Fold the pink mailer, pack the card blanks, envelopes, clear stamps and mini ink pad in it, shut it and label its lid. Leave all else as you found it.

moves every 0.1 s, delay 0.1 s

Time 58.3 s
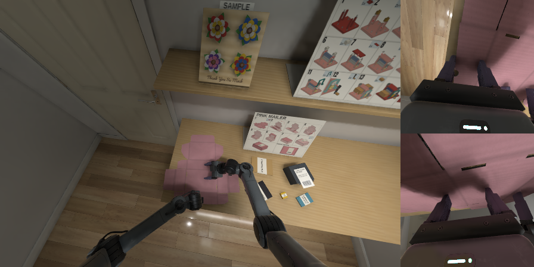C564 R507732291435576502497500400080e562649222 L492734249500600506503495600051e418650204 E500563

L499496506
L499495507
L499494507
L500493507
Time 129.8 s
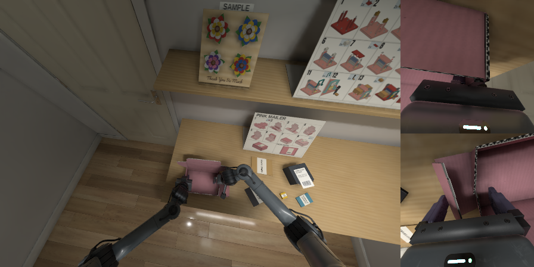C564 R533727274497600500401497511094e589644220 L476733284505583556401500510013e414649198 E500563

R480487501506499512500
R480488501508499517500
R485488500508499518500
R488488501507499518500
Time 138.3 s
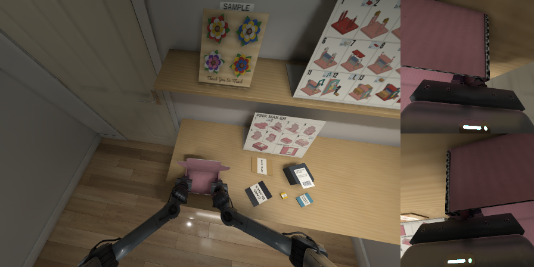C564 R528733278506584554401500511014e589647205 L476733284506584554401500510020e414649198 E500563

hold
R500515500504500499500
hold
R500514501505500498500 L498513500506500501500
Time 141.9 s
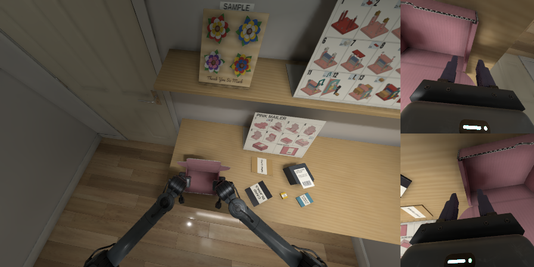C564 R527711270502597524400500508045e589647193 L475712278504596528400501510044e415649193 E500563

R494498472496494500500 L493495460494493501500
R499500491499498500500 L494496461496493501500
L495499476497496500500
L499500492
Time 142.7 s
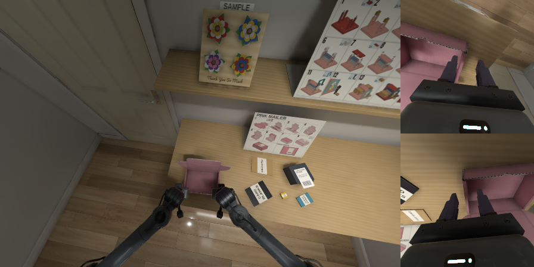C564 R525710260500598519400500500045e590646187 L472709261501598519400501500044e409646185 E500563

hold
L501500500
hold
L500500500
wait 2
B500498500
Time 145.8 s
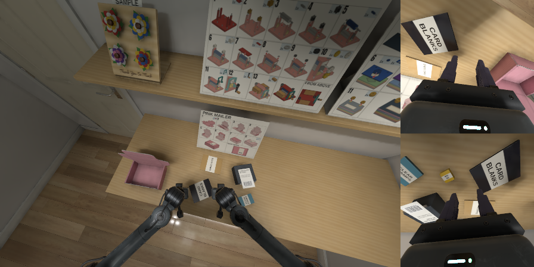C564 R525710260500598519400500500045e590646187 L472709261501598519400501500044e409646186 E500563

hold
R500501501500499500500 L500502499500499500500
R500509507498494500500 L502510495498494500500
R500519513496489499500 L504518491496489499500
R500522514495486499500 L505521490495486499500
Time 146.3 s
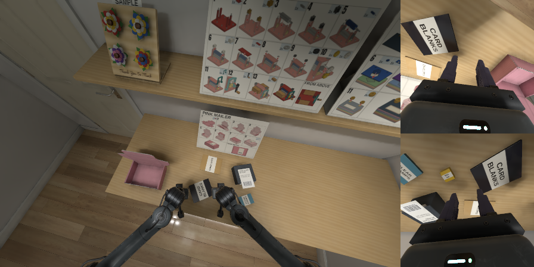C564 R525711262499598518400500496045e586646186 L472711260500598518400501496044e410646186 E500563

R501522515495486499500 L505522489495486499500
R501522515495486499500 L505522490496486499500
R500523514496487499500 L505523490496486499500
R500528510497491500500 L505528493497490500500
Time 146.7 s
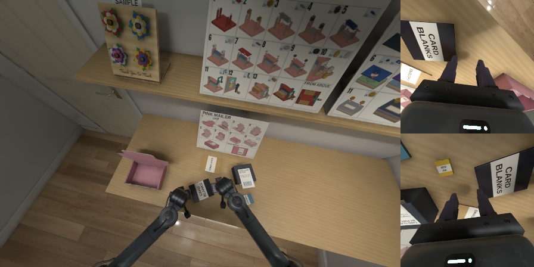C564 R525721268498599510403501475045e573650187 L474721255498599511403501475044e417648183 E500563

R500532506498495500500 L504532495498495500500
R500525502500497500500 L501525498
R500514500 L500515499
R500506499500500500500
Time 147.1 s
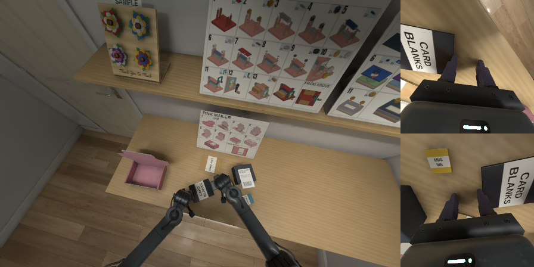C564 R525734271497600507406500465045e570651193 L476733253498600507406500465044e425649182 E500563

hold
L500500500
hold
hold
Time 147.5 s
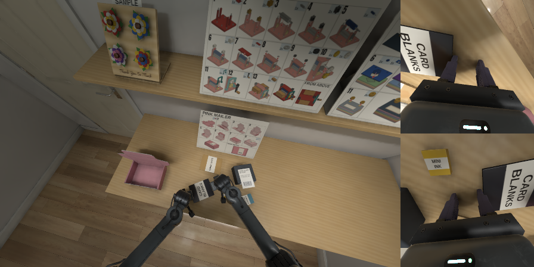C564 R525735271497600507406500465045e570651193 L476735253498600507406500466044e426649182 E500563

hold
R500499500 L500499501
L499499501
hold
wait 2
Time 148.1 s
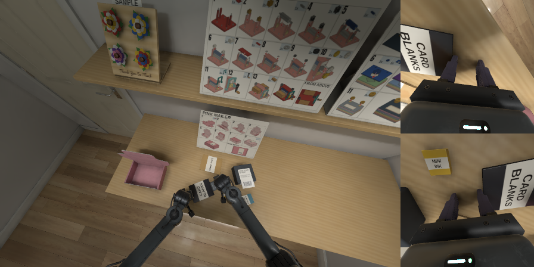C564 R525735271497600507406500465045e570651193 L476735253498600507406501466044e426649182 E500563

R494500499 L506500502
R490500497 L510500504
R492499497 L508500503
R493499497 L506499503
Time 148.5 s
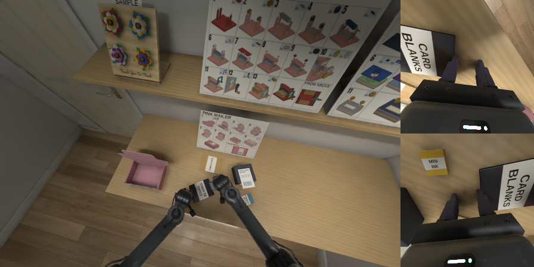C564 R524735271498600507406501466043e570651194 L477735253497600507406499465042e426649183 E500563

R493496497 L506496502
R493489498 L506489502
R494471498 L506470503
R494456497500500502500 L506454504
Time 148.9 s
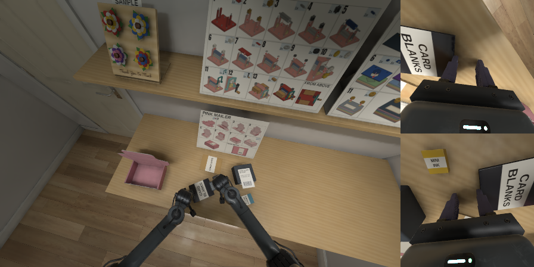C564 R524731271499600507406502466043e570651194 L477731253496600506406499465042e425649184 E500563

R494457494500504502500 L504455505501505498500
R494466489499508502500 L502464507500509498500
R494477484499512502500 L501475510500514498500
R493485482499516501500 L500483513500517497500
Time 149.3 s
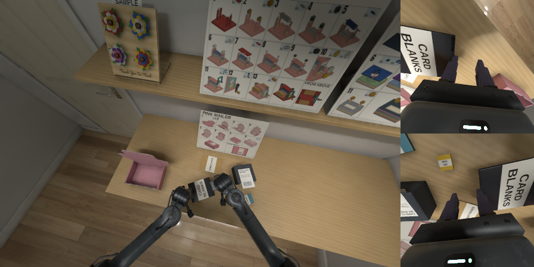C564 R524714268499600507403501475042e571650188 L476715255496600507404498474042e417648187 E500563

R492488480499517501500 L501487513500518497500
R491489482500516502500 L502488513500518498500
R492493488500510503500 L504492508500512498500
L505496503
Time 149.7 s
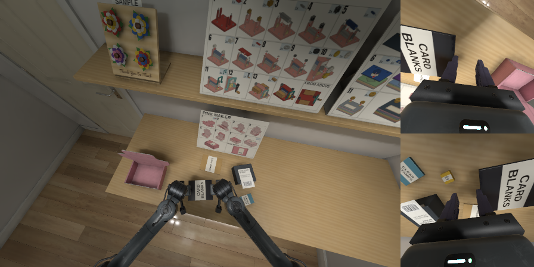C564 R523710261502600506400502499042e577649186 L473710260499600506400499499042e419649186 E500563

R493499498500500502500
hold
hold
hold
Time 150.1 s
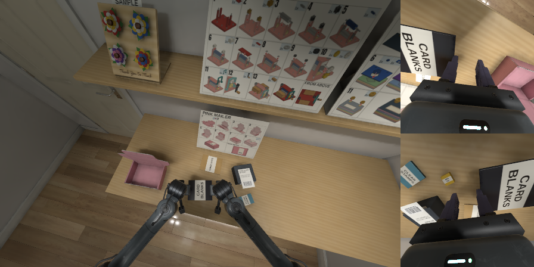C564 R523710260502600506400502500042e578649186 L473709261499600506400499500042e420649185 E500563

B500501500
B500505499
B501513497
B501523494
B502533492
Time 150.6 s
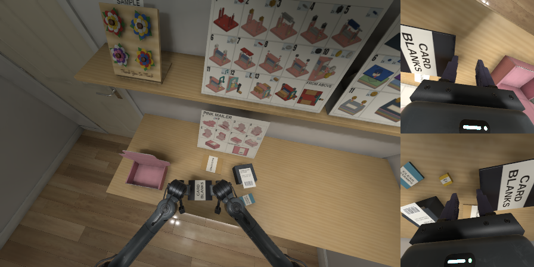C564 R524710260502600506400502500042e579649186 L474710261499600506400499500042e421649185 E500563

B502541491
B502548489
B503554487
B503559486
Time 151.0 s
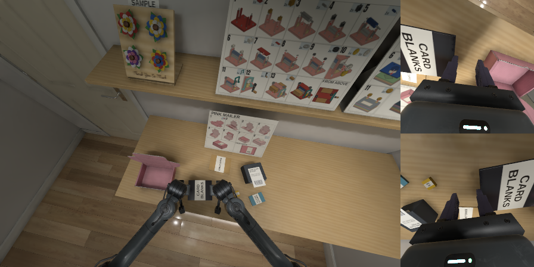C564 R524710260502600506400502500042e581649186 L473710261499600506400499500042e423649185 E500563

B504563486
B504566485
B504567484
B504566484
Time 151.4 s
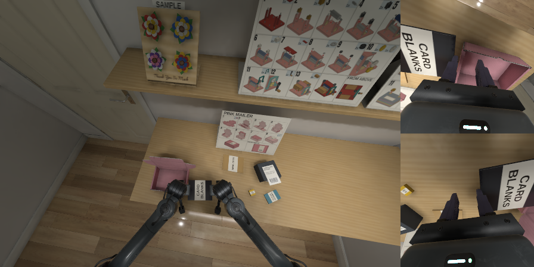C564 R523710260502600506400502500042e582649186 L473709261499600506400499500042e424649185 E500563

B504565485
B503563485
B503559486
B503553487
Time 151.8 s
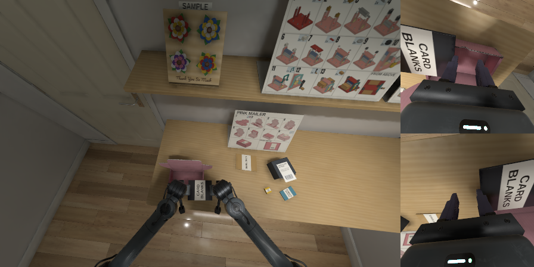C564 R523710260502600506400502500042e581649186 L473709261499600506400499500042e423649185 E500563

B503546489
B502539491
B501531493
B501522495
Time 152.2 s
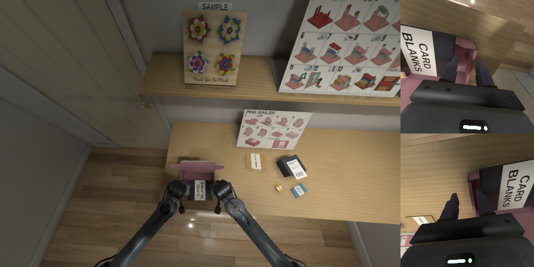C564 R523710260502600506400502500042e580649186 L473709261499600506400499500042e422649185 E500563

B501513497
hold
hold
hold
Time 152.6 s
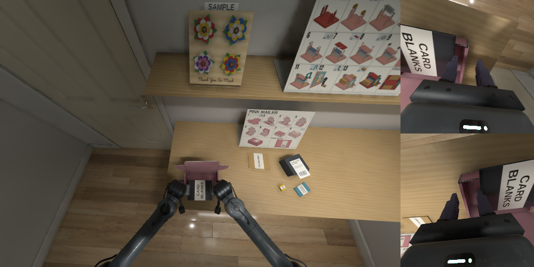C564 R523710260502600506400502500042e578649186 L473709261499600506400499500042e420649185 E500563

hold
hold
hold
R494503513 L507503512
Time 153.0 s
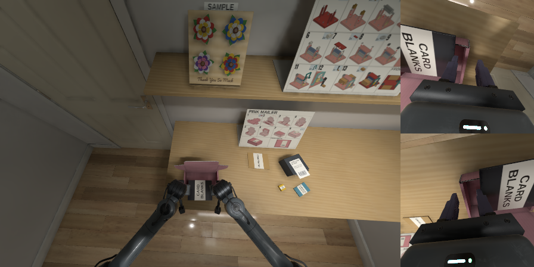C564 R523710260502600506400502500042e578649186 L473709261499600506400499500042e420649185 E500563

R494508526 L507508525501500498500
R493509532 L506509532
R493511528501499502500 L506511528
R494522517 L507522516
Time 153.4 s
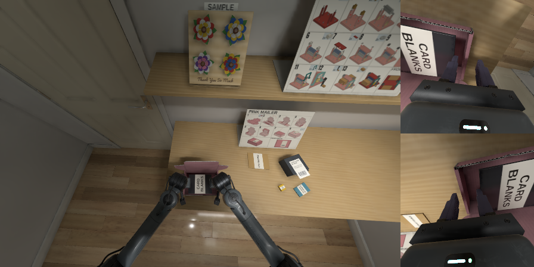C564 R523713271502600506400502500042e572650190 L473713271499600506400499499042e426650190 E500563

R494534506 L507534506
R493539499 L506539499
R493537499 L506537499
R494526500 L506526500
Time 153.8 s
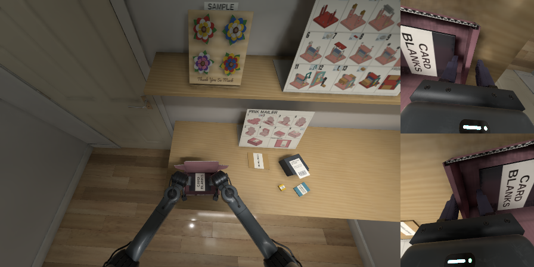C564 R523728274502600506400502500043e568651195 L473728274499600506400499499042e432651193 E500563

R495514500 L506513500
R498505500 L502505500
R502501500 L497501500
R502500500 L497500500
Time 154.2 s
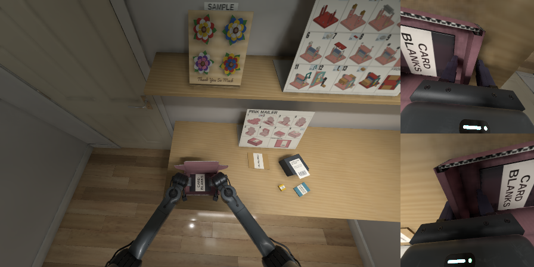C564 R524734274501600507400501500044e567651196 L473734274500600507400500500044e434652193 E500563

hold
hold
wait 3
R501500500
L501500500
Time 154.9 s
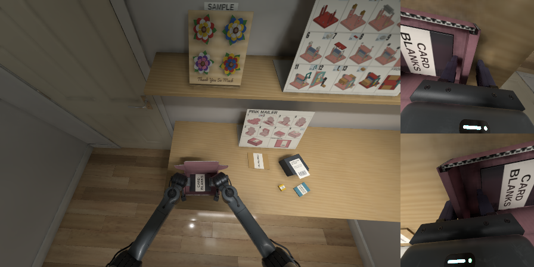C564 R524734274500600507400500499045e567651195 L472734274501600507400501500044e434651192 E500563

hold
hold
hold
R500494500 L500493499
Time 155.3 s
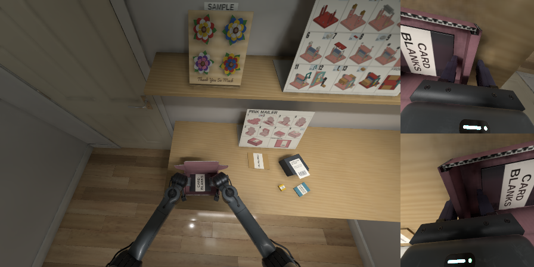C564 R524734274500600507400500499045e567651195 L473734274501600507400501500044e434651192 E500563

R500485499 L500485499
R500470499502500500500 L499472499502500500500
R501459497503500500500 L499461498504500500500
R499459492504500500500 L499459492504500500500
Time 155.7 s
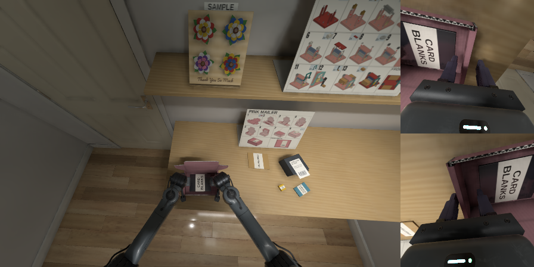C564 R524724273500600509400500499045e569651193 L472724273501600509400501500044e432651191 E500563

R496465485505500500500 L498464485505500500500
R491475473506501500500 L496474473506500500500
R489484465506501500500 L496483466506500500500
R493493475 L497492476
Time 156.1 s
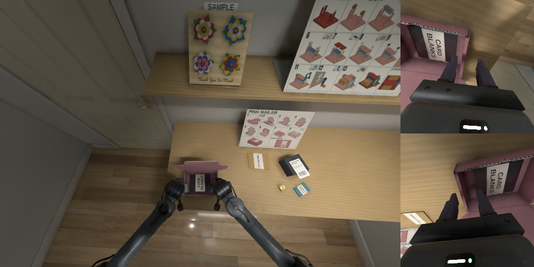C564 R522710265500598517400500500045e581648189 L471710264501598518400501500044e418648185 E500563

R498498492 L499498492
hold
hold
hold
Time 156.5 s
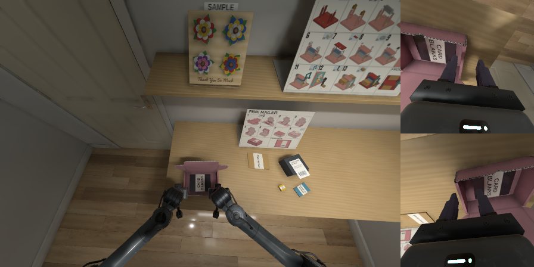C564 R521709260500598519400500500045e589646191 L471709260501598519400501500044e410646184 E500563

hold
B500497499
B502489497
B504479494
B506468490
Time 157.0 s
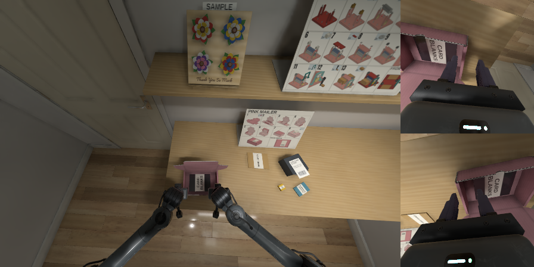C564 R520709260500598519400500500045e589646191 L470709260501598519400500500044e410646184 E500563

B507458487
B508450484
B509444482
B510439481
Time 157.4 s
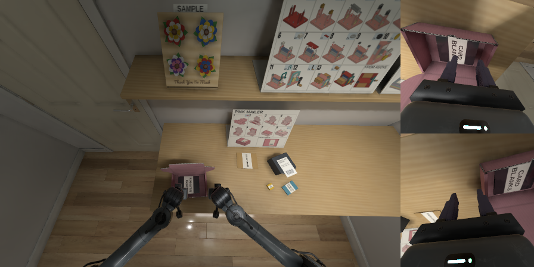C564 R521709260500598519400500500045e589646191 L471709260501598519400501500044e410646184 E500563

B510437481
B510436480
B510438480
B510441481
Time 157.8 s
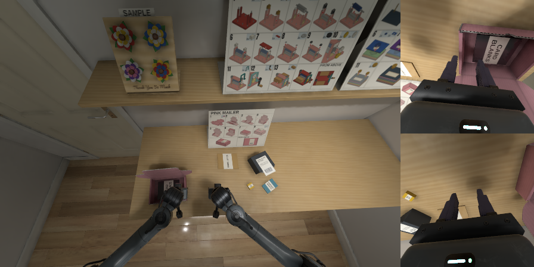C564 R521709260500598519400500500045e589646191 L471709260501598519400501500044e410646184 E500563

B509446483
B508453485
B507462488
B505471491
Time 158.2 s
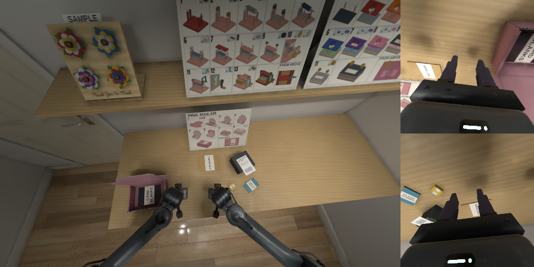C564 R521709260500598519400500500045e589646191 L471709260501598519400501500044e410646184 E500563

B503481494
R499500499
B507499500
B520500500
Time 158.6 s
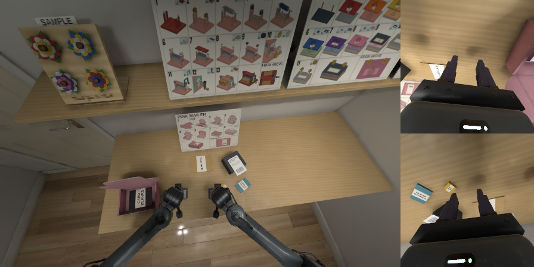C564 R521709260500598519400500500045e589646191 L471709260501598519400501500044e410646184 E500563

B535498500
B547496500
B555495500
B557495500
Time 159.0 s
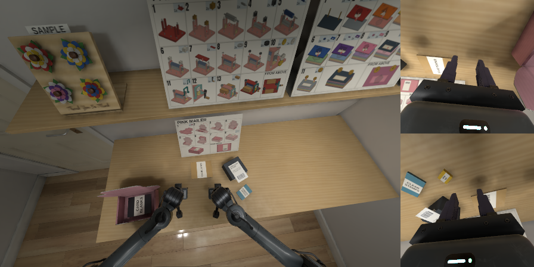C564 R521709260500598519400500500045e589646191 L471709260501598519400501500044e410646184 E500563

B554496500
B546497500
B535498500
B521498500
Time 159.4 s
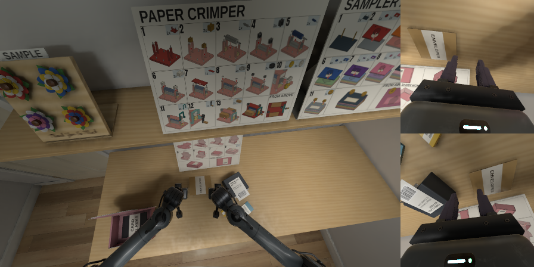C564 R521709261500598519400500500045e589646191 L471709261501598519400501500044e410646184 E500563

B508499500
hold
hold
hold
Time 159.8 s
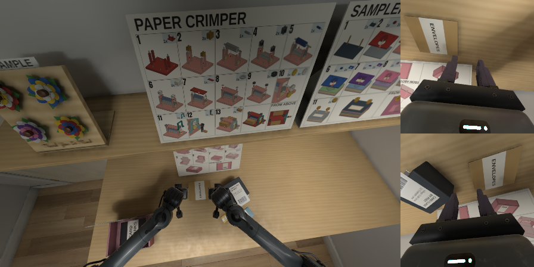C564 R521709260500598519400500500045e589646191 L471709260501598519400501500044e410646184 E500563

hold
hold
R499516505497498500460 L500516501497498500500
R499531510493495500460 L499531501493495500500
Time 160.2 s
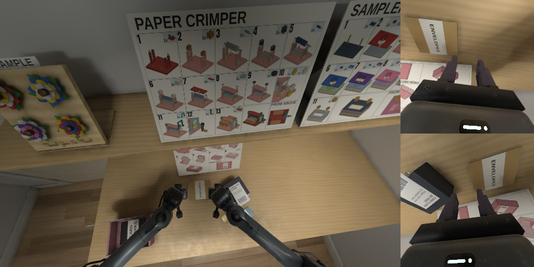C564 R521709260500598519400500500045e589646191 L471709260501598519400501500044e410646184 E500563

R499537510492494500460 L499536500492494500500
R500534509493495499500 L499533501493495499500
R500520506496497499460 L500521500496497499500
R500506502499499500473 L501507500499499500500
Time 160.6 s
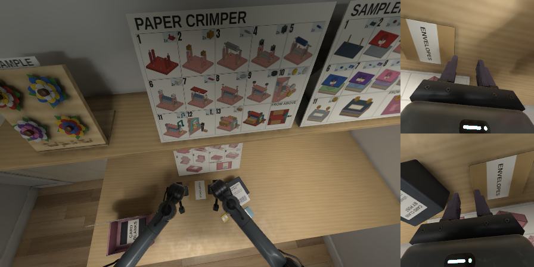C564 R520724264500600508400500493028e573650189 L471724261500600508400501492044e425649181 E500563

L499500500
hold
hold
R500502500 L500502500
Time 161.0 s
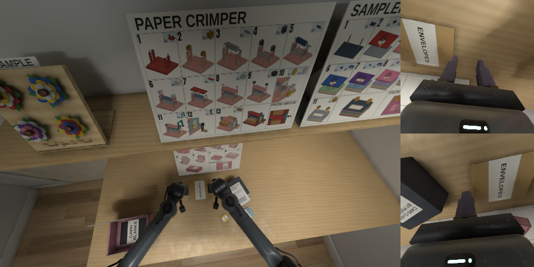C564 R520726265500600507400500492000e572650189 L471725261500600507400501492044e426649181 E500563

R500513500 L501514500
R499524500 L501524500
R499522500 L501522500
R499513500 L500513500
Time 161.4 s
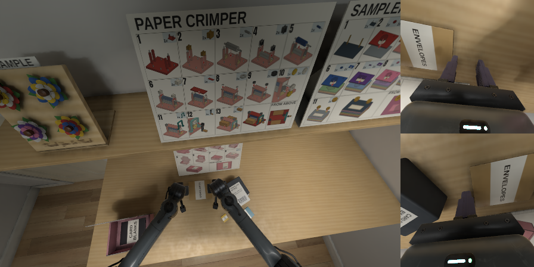C564 R520731265500600507400500492000e571651190 L471731261500600507400501492044e428649182 E500563

R500506500 L500506500500500500500
hold
hold
hold
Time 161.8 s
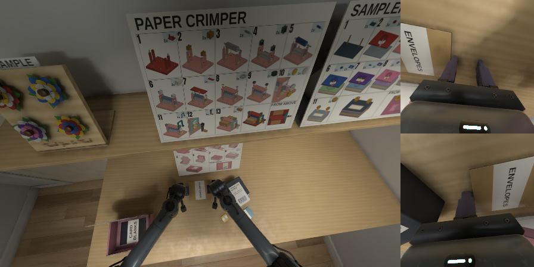C564 R520735265500600507400500492000e570651191 L471735261500600507400501491044e429650182 E500563

R495500499 L506500501
R490500499 L510500501
R492499500 L508500501
L506499500
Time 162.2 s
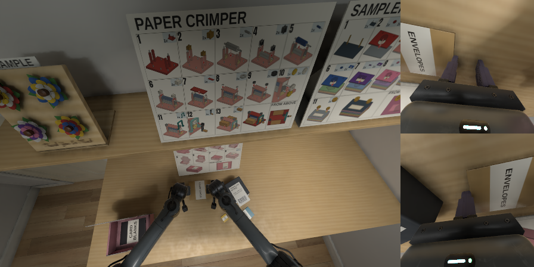C564 R519735265500600507400501492000e570651192 L472735261499600507400500491043e430650184 E500563

R494496500 L505496500
R494489500 L505490500
R494477500 L505477500
R494466499 L505466500
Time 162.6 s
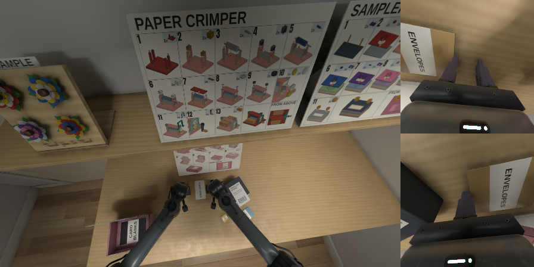C564 R518732265501600507400502492000e571651192 L473732261499600507400499491043e429650184 E500563

R494461499 L505461500
R495461498499500502500 L506461500
R495464491499504502500 L506464499499505498500
R496470484499508502500 L506470498499509498500
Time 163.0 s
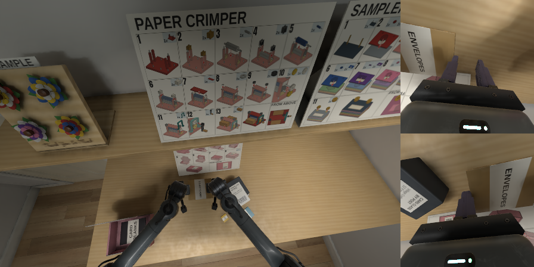C564 R519716264501600507400501494000e573650190 L473716261499600507400499492042e422649184 E500563

R496482488 L506482497500507498500
hold
R494498499500500501500
L505499500500501499500
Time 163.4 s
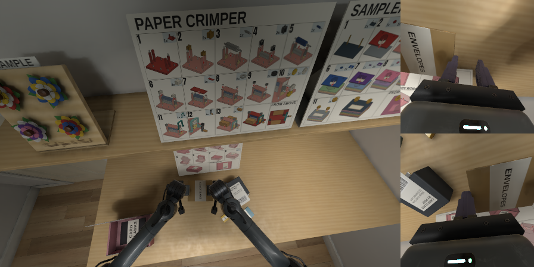C564 R519709260501600506400501500000e577649188 L473710260499600506400500499042e420649184 E500563

hold
R495499500500500502500
hold
B499500500
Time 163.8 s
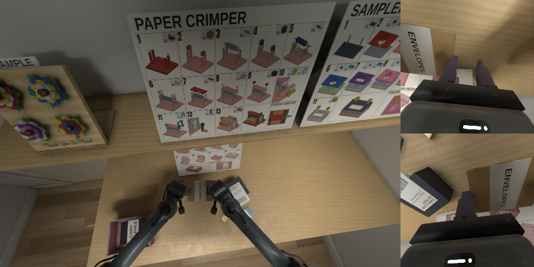C564 R519709260502600506400502500000e577649189 L473710260499600506400499500042e420649185 E500563

B492501501
B480504502
B466506502
B455508503
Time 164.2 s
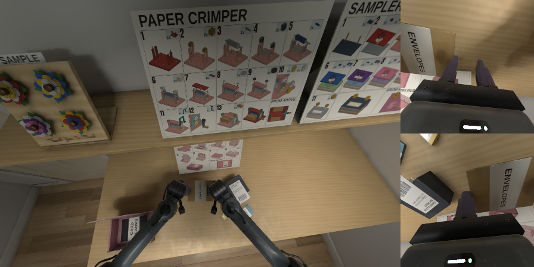C564 R519709261502600506400502501000e577649190 L473710261499600506400499500043e420649187 E500563

B447509504
B443510505
B442510505
B445510504
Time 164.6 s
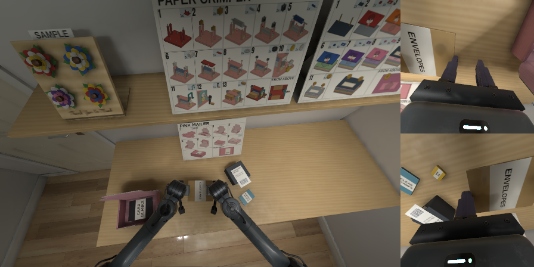C564 R519709260502600506400502500000e578649192 L473710260499600506400499500042e420649188 E500563

B452509503
B461507503
B474504502
L506498502 B488502501
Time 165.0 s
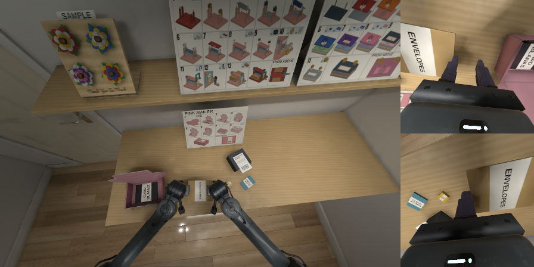C564 R519709260502600506400502500000e577649190 L473710260499600506400499500042e420649187 E500563

B498505502
B500513505
B499525508
B497537511
